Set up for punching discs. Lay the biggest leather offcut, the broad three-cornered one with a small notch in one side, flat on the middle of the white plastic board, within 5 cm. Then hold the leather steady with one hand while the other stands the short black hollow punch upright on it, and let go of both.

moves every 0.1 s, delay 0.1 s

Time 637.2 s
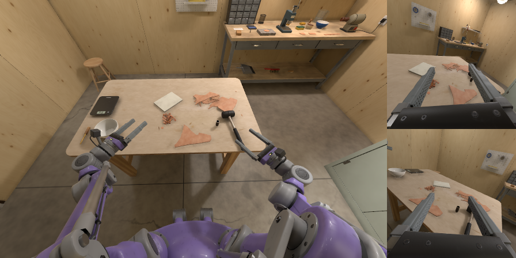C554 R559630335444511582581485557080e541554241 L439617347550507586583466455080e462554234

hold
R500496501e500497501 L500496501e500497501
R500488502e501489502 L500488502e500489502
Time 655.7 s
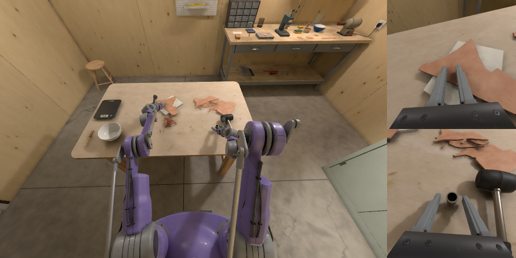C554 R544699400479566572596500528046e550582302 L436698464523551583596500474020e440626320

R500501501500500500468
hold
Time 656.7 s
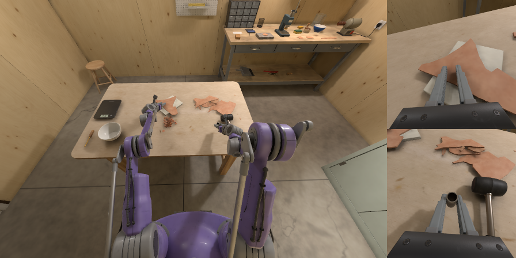C554 R544691398479566572596500528022e550576295 L436698464523551583596500474020e440627320

hold
R498501502
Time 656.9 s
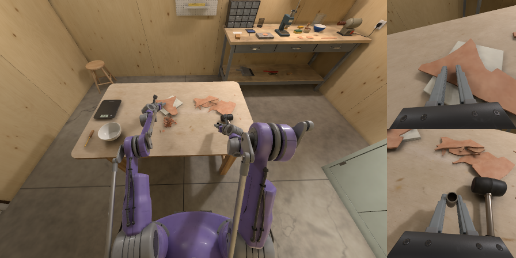C554 R544690398479566572596500528022e550576295 L436698464523551583596500474020e440626320

R489501507500499500500
R477500513500498500500
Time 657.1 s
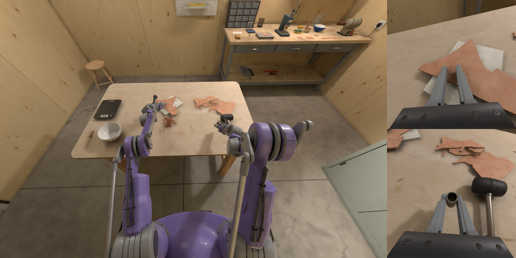C554 R543690399479566572596500528022e550576295 L436698464523551583596500474020e440626320

R465500520500497500500
R457500525500496500500
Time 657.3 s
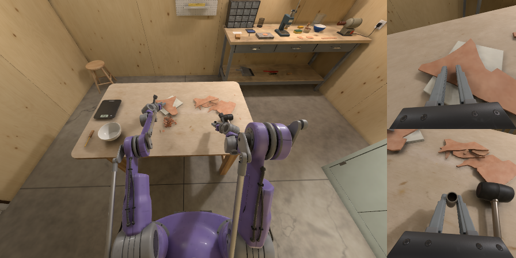C554 R538690402478566572595500530022e548576296 L436698464523551583596500474020e440626320

R452500527500496500500
R451500527500495500500 L500504500
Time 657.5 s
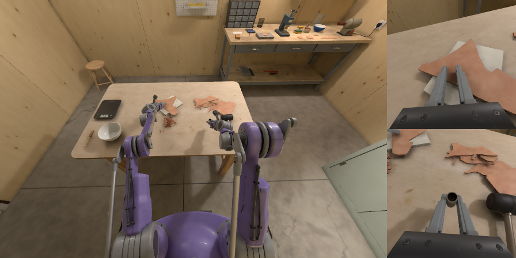C554 R528690408475566571595500533022e544578298 L436698464523551583596500474020e440626320

R451500527500495500500
R452500528500495500500
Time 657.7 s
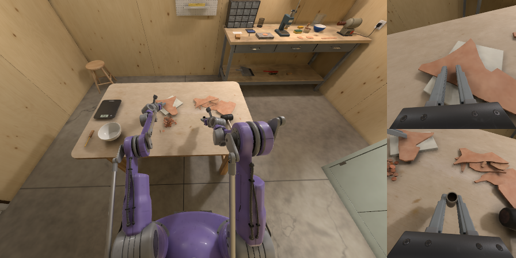C554 R517690414473566570593500536022e540580301 L436698464523551583596500474020e440626320

R452500528500495500500
R452500527500495500500
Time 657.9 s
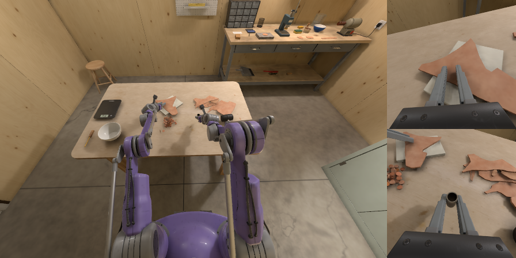C554 R507690420471566569592500539022e537584303 L436698464523551583596500474020e440626320

R451500527501495501500
R451500527501496501500
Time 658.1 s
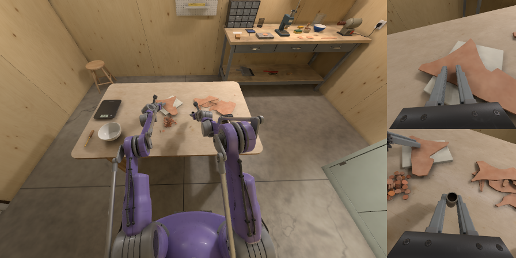C554 R496690425468566568590500543022e533587306 L436698464523551583596500474020e440626320

R452500527500496500500
R452500527500495500500
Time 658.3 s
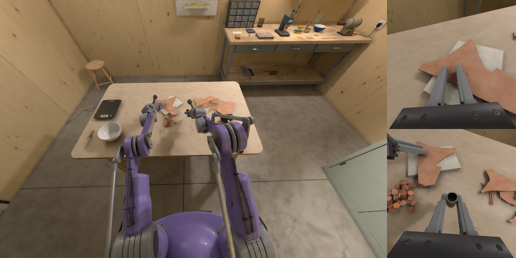C554 R486690431466566567589500546022e529592308 L436698464523551583596500474020e440626320

R452500527501495500500
R452500527501495500500
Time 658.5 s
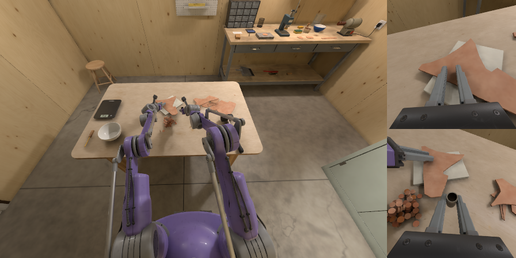C554 R475690437463566565587500549022e525598311 L436698464523551583596500474020e440626320

R454500527500496500500
R457500525500496501500
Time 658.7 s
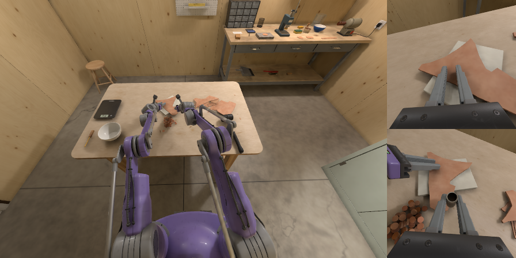C554 R465690443461566564585500552022e521605314 L436698464523551583596500474020e440626320

R464502521501496501500
R473505516
